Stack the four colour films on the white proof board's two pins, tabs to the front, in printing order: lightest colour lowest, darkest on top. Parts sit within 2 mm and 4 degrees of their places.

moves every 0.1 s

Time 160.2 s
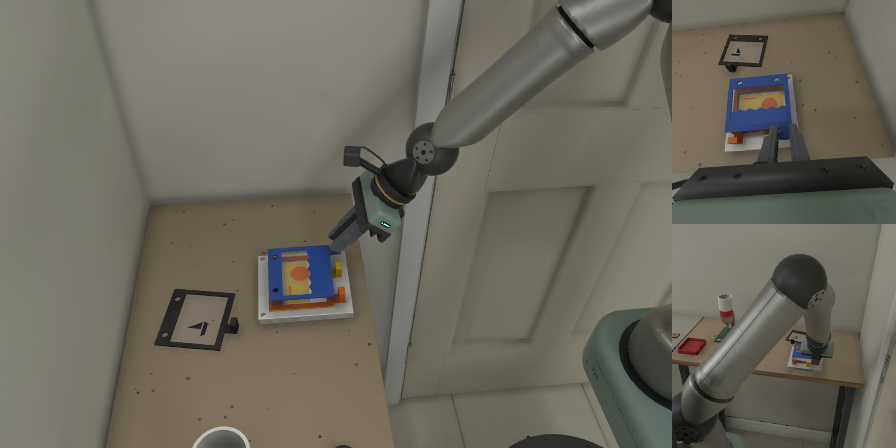C545 R501685418439579494491500600015e601574418

R500511499
R500509500
R500506500
R500503500
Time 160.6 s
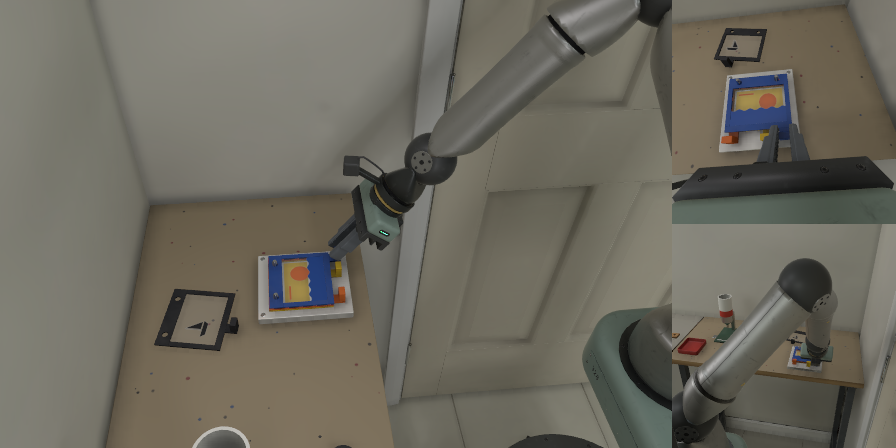C545 R501689418439579494491500600015e599576420

R500501500
hold
hold
R500501500500500500510
hold
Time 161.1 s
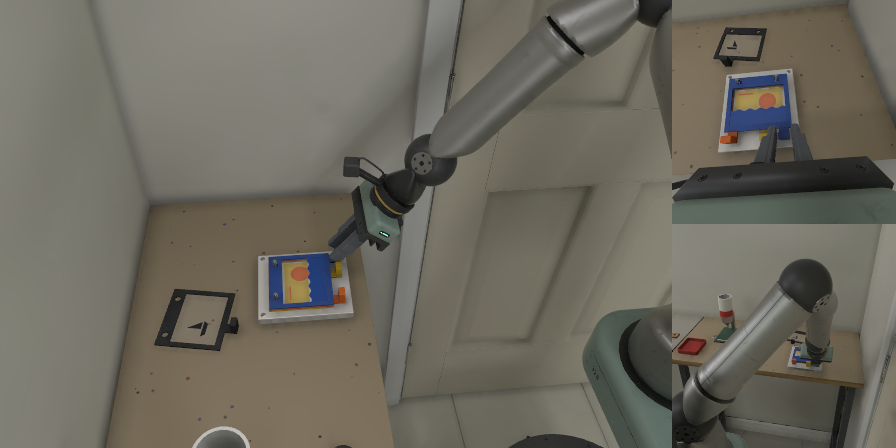C545 R501689418439579495491500600025e599576420

R500497500
R502492500
R503486499
R502482497500500500492
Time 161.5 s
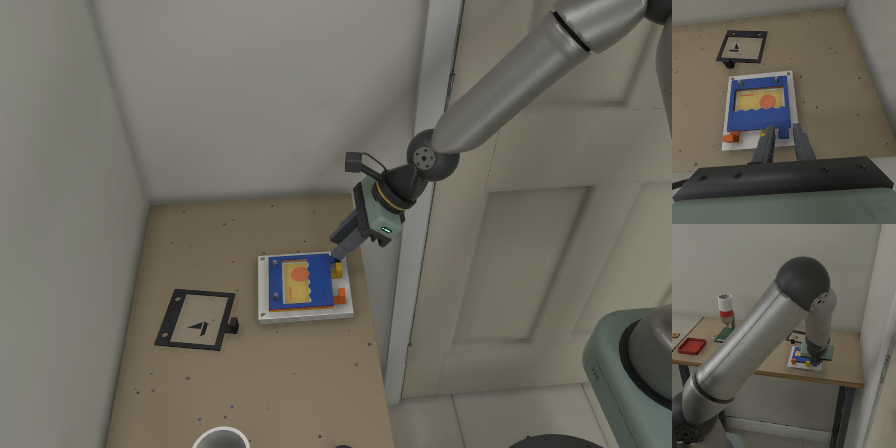C545 R502686418439579495491500600025e601574418

R495483491500501501500
R485490482500503502500
R475497474500504503500
R468500468500505503500
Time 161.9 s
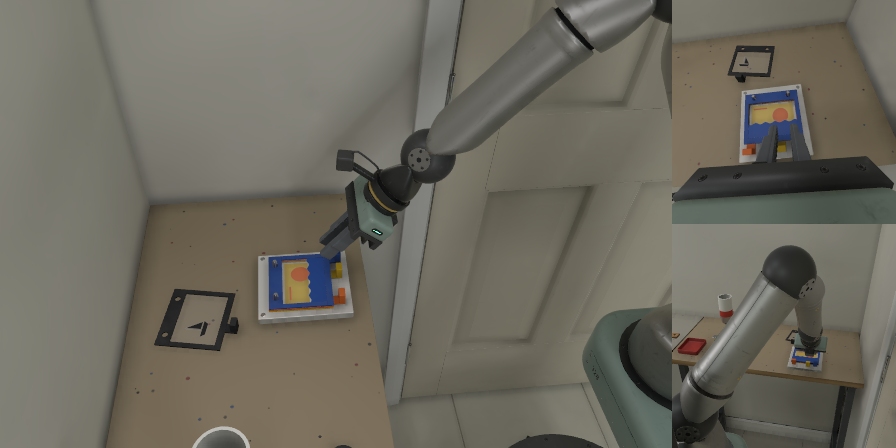C545 R496681411437577497495500600017e596571411

R465502465500506503505
R464503463500506504500e461500461
R464503465500506504505e462502458
R464503465501506504500e465504458
